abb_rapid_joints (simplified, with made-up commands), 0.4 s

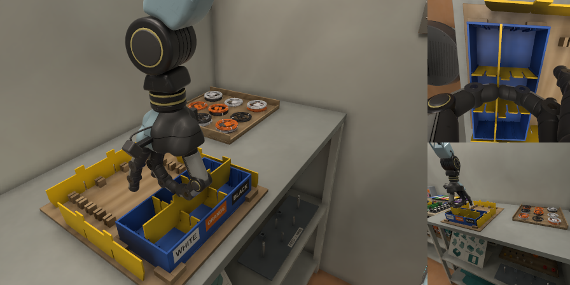R joints -18 26 2 122 1 31 13, 566 194 972, 0 3 -100, 99 11 0, 0, tips 0 -11 159, 30 95 177, 0 7 161, -30 95 177. Torso joints 550. Base. Camera 181 476 1339, 62 -62 -49, -73 -68 -5
MoveAbsJ [-18.0,26.3,2.5,122.0,1.3,31.1,12.6], v10, fine, tool0;
g_MoveTo 0.0;
Set_thumb [0.0,-11.2,158.6];
Set_index [30.3,94.7,176.5];
Set_middle [0.0,7.3,160.9];
Set_ring [-30.3,94.5,176.5];
Set_torso [550.3];
Set_base [0.0,0.0,0.0];

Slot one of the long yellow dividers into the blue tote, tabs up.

MoveAbsJ [-19.6,28.2,1.4,122.2,0.0,29.2,14.3], v50, fine, tool0;
Set_thumb [0.0,2.8,148.6];
Set_index [30.3,95.1,176.1];
Set_middle [0.0,-14.7,144.9];
Set_ring [-30.3,95.0,176.1];
